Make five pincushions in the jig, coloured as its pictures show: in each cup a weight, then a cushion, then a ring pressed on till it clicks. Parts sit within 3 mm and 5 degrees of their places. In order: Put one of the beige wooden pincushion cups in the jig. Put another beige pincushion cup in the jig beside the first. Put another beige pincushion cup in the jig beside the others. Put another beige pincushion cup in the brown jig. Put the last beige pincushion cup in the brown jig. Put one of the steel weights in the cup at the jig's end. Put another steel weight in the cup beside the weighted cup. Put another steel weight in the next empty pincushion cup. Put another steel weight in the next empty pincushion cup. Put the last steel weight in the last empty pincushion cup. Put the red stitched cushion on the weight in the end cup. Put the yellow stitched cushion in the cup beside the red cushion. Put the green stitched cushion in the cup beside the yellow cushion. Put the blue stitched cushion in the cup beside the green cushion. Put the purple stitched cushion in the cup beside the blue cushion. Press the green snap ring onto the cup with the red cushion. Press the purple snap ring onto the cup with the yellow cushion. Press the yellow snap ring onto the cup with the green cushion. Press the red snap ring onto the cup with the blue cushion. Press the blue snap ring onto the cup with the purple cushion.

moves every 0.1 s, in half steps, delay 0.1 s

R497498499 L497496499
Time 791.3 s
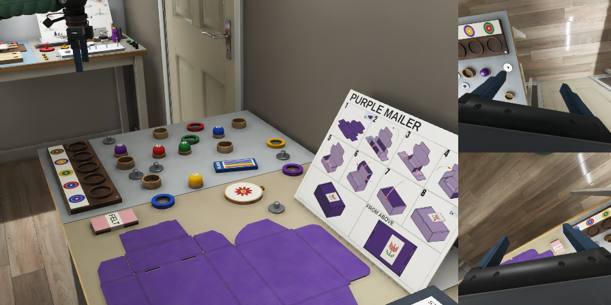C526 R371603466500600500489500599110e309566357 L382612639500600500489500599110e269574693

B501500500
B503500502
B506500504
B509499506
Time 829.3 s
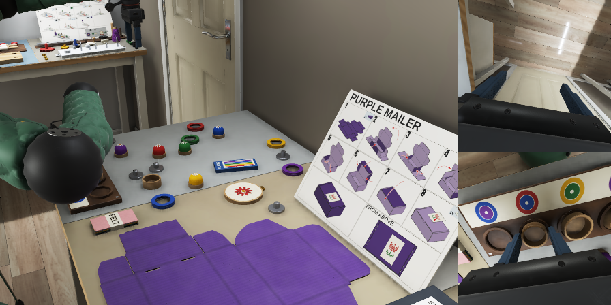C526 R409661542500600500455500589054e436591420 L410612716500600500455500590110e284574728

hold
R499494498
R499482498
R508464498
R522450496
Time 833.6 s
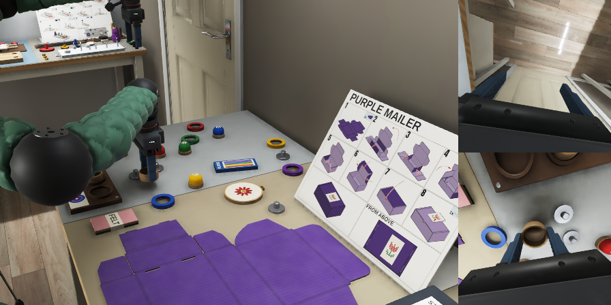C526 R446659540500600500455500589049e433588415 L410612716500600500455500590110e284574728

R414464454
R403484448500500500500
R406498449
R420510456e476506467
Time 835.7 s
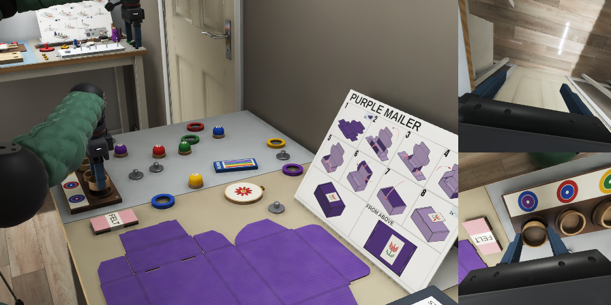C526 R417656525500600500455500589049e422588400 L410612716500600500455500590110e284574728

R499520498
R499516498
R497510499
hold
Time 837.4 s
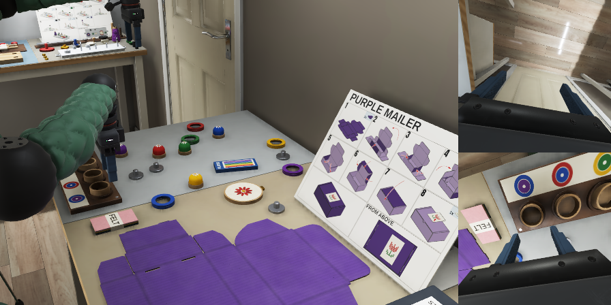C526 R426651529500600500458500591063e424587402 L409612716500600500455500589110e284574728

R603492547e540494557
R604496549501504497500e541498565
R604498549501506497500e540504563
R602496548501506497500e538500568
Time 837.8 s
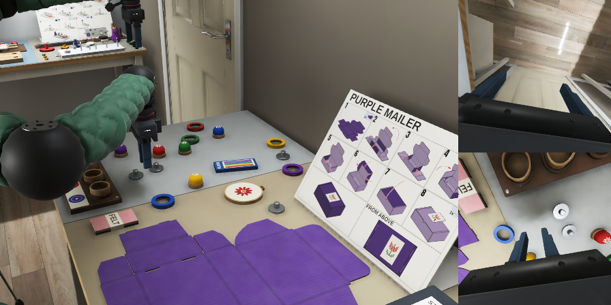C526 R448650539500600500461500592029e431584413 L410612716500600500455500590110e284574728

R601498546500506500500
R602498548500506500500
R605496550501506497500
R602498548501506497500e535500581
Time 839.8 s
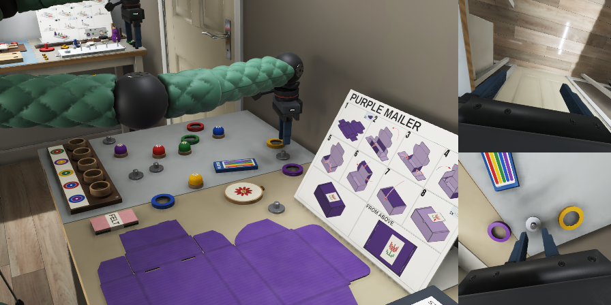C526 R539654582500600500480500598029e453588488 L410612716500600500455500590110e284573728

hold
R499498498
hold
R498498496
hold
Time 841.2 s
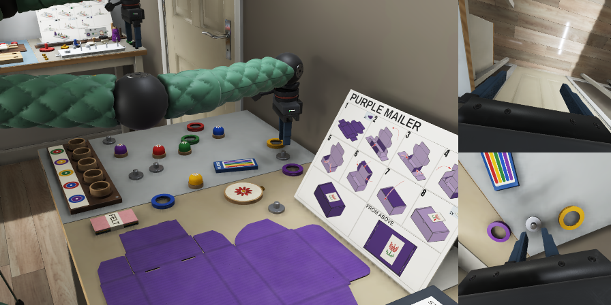C526 R540655582500600500480500598029e453588488 L409612716500600500455500590110e284573728

R494536492
R497528495
R498518496
R499508498
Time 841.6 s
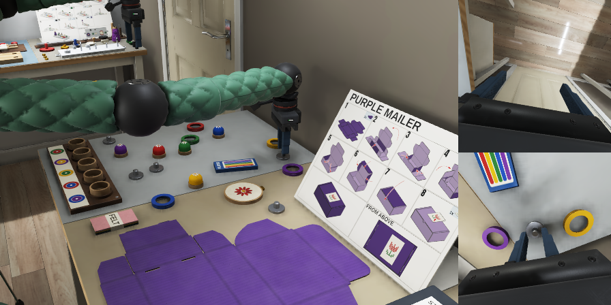C526 R539662581500600500480500598029e452591487 L410612716500600500455500590110e284573728

hold
hold
R498496496500500500471
hold
hold
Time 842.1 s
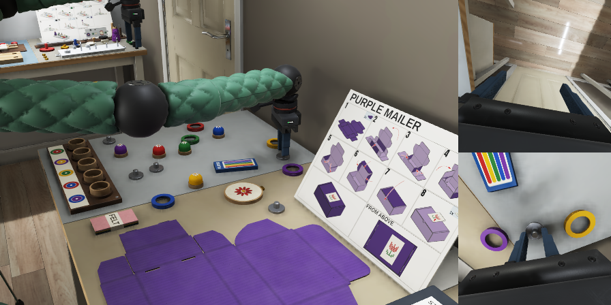C526 R539663581500600500480500598029e452592488 L409612716500600500455500590110e284573728

hold
hold
hold
R497494499
R497480499
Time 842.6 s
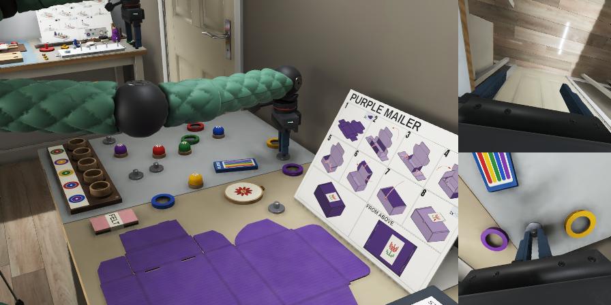C526 R539663581500600500480500598013e452592488 L410612716500600500455500590110e284573728

R496462497
R486438498
R469428499500498500500
R437430503500494500500
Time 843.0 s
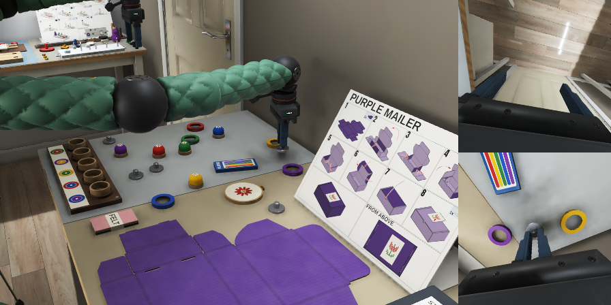C526 R538656581500600500480500598013e453589486 L410612716500600500455500590110e284573728

R408444505501494502500
R391470507501496502500
R384488508501496502500
R381500509501494502500e496500469
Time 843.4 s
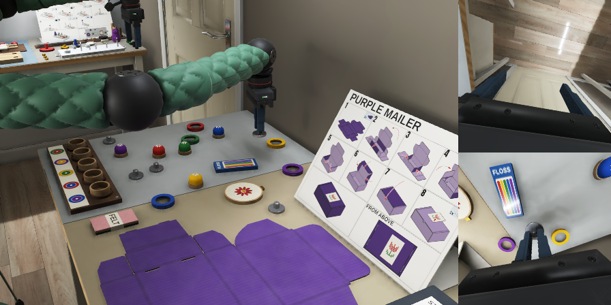C526 R518645583501600500476500597013e452583475 L409612716500600500455500590110e284573728

R381500509501494502500
R383498508
R378498508499496503500
R382498507499494503500
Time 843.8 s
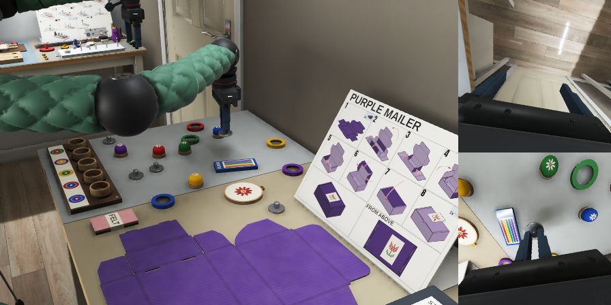C526 R497645585501600500473500596013e451582466 L409612716500600500455500590110e284573728

R383498508500494500500
R383498508500496500500
R383498508501496502500e502504508
R383500508501496502500e502500508
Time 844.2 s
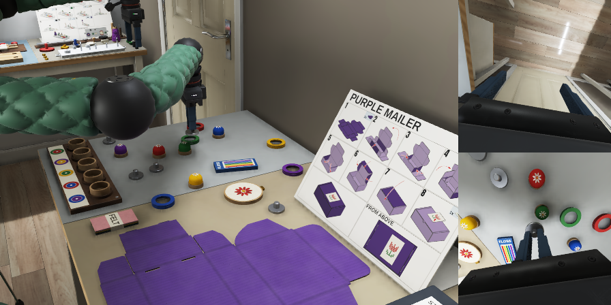C526 R469645587501600500469500595013e450582462 L409612716500600500455500590110e284573728

R380500507501494502500
R380500507
R383496508500496500500
R383498508500494500500
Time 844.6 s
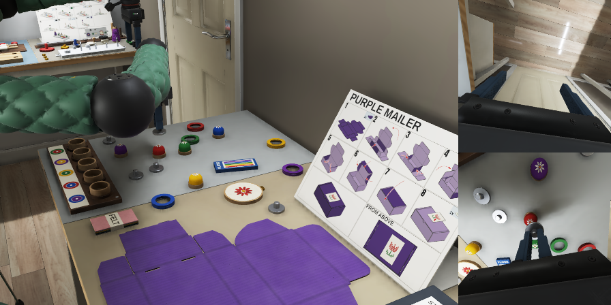C526 R445645589501600500466500594013e450581462 L409612716500600500455500590110e284574728

R381498509e506502537
R383496508499496503500e506502546
R383496508499494503500e506502550
R383498508501494502500e505504553
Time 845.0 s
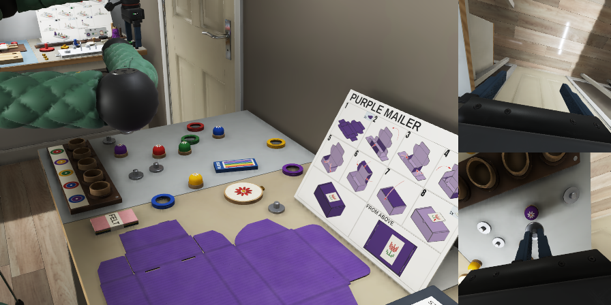C526 R420645591500600500463500593013e451581468 L409612716500600500455500590110e284573728

R384498508500496500500
R380498507500496500500
R386500507501494502500
R405508505501494502500
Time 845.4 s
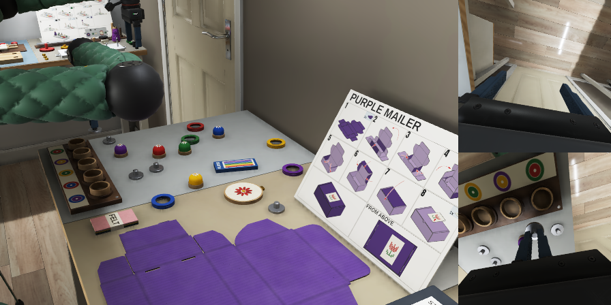C526 R396645594501600500460500591013e452580480 L409612716500600500455500590110e284574728

R431516503
R461518503500496500500
R484516499500496500500
R495510498500496500500
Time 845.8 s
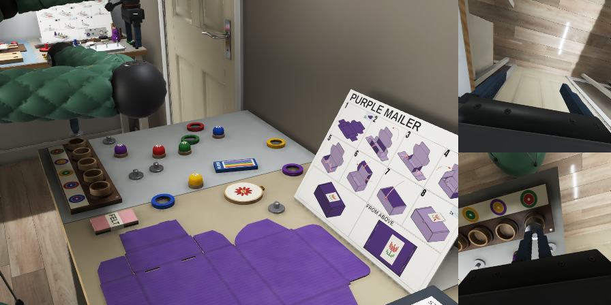C526 R383648595500600500457500590013e452583490 L409612716500600500455500590110e285574728

hold
R499498498
hold
hold
R499498498
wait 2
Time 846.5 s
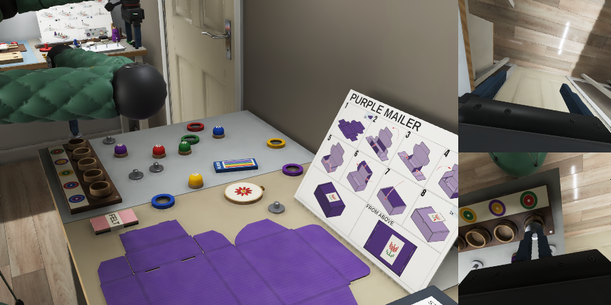C526 R383650595500600500455500589013e452584491 L409612716500600500455500590110e284574728

R498504496
R498512496
R498520496
R499522498
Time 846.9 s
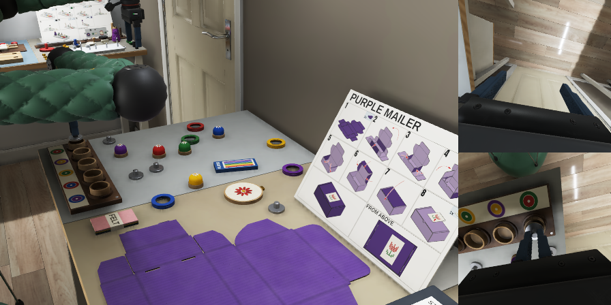C526 R383652595500600500455500589013e452585491 L409612716500600500455500590110e284574728

R499520498
R499518498
R499514498
R499506498
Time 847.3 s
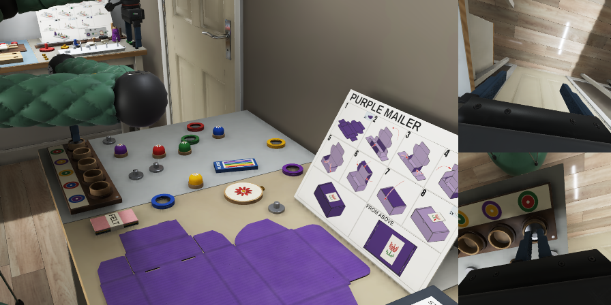C526 R383657595500600500455500589013e452588491 L410612716500600500455500590110e284574728

R499500498
hold
hold
R499498498500500500516
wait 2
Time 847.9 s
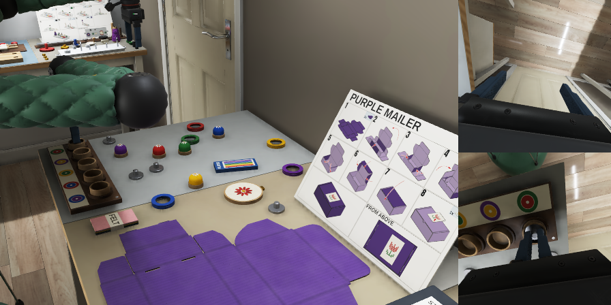C526 R383658595500600500455500589013e452589491 L409612716500600500455500590110e284574728

hold
hold
hold
R499490498
R499476498
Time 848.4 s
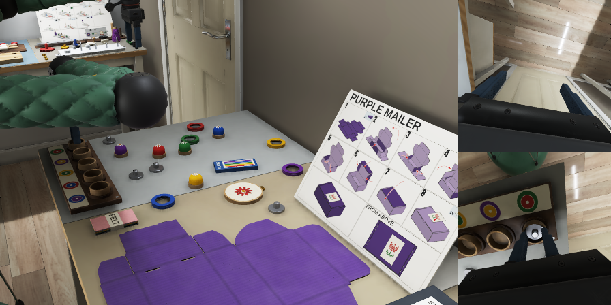C526 R383658595500600500455500589029e452589492 L409612716500600500455500590110e284574728

R513464509
R535458528
R558466548
R573480563e500494520
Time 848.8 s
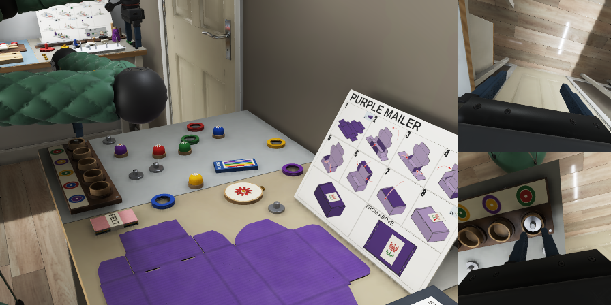C526 R386652598500600500455500589029e452586492 L409612716500600500455500590110e284574728

R573498561e498500525 Le513506499
R558512548
R537520531
R518514516
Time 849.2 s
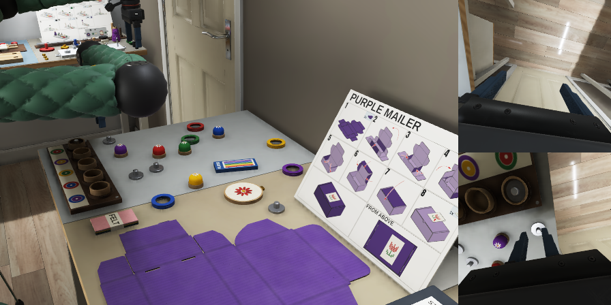C526 R400652610500600499455500589029e452585496 L409613716500600500455500590110e285575728

R505512502
R501506497
hold
R499500498
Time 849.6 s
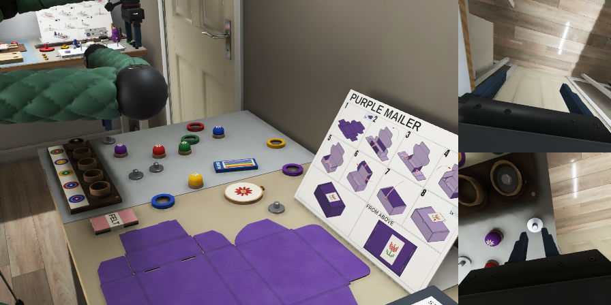C526 R403654612500600500455500589029e452586497 L409612716500600500455500590110e284574728

hold
hold
hold
R497514499
R497530499
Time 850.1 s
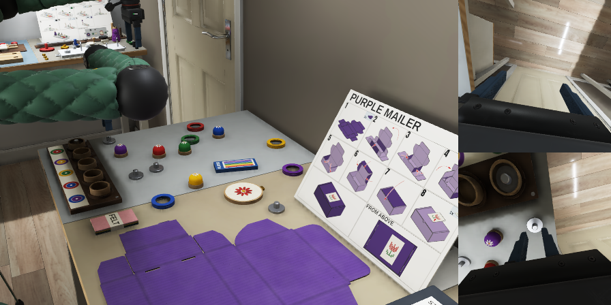C526 R403655612500600500455500589029e452587497 L409612716500600500455500590110e284574728

R497534499
R499528498
R499518498
R498508496
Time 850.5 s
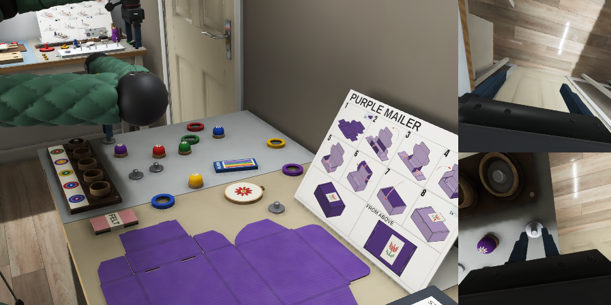C526 R403661612500600500455500589029e452591497 L410612716500600500455500590110e285574728

hold
hold
R497498499500500500471
hold
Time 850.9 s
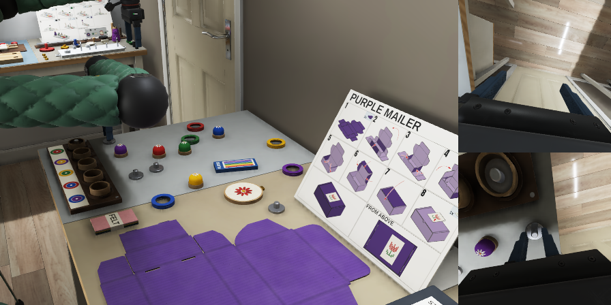C526 R403663612500600500455500589029e452591497 L409612716500600500455500590110e284574728

R499498498
hold
R499494498
R498484496
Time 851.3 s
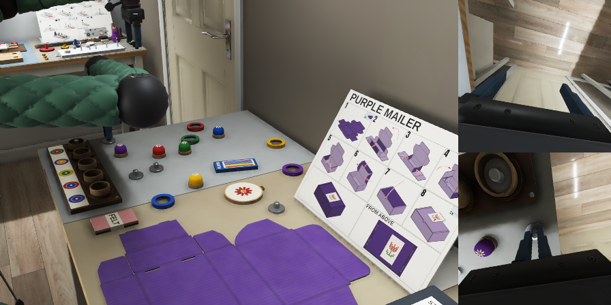C526 R403663612500600500455500589013e452591498 L409612716500600500455500590110e284574728

R498468496
R498448490
R493434479
R486432456e502466466 Le513504499
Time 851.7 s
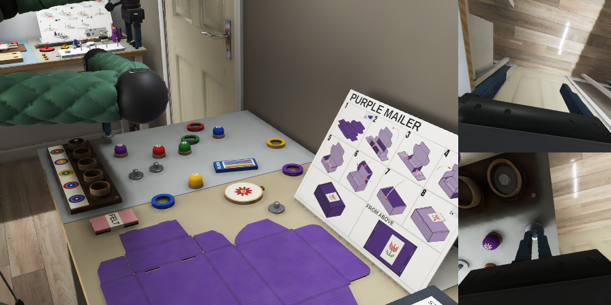C526 R402655611500600500455500589013e452588497 L410612716500600500455500590110e284574728

R480440432e502468448
R474460415e501484436
R470482406e500498429
R469494404e498502426
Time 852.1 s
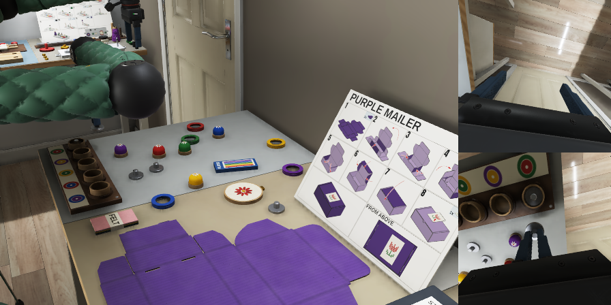C526 R398646597501600500455500589013e452581486 L409612716500600500455500590110e285575728

R470500406 Le513498499
R474514421
R484516446
R489522467
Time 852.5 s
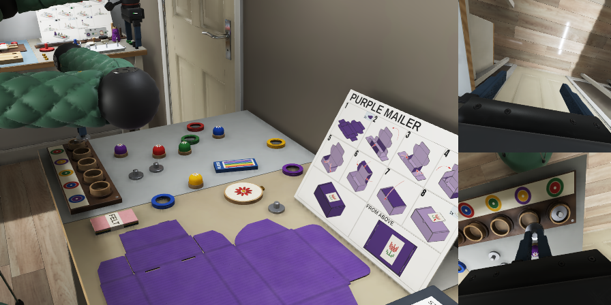C526 R392647580500600500455500589013e452581471 L409612716500600500455500589110e284574728

R496514486
R497508495
hold
hold
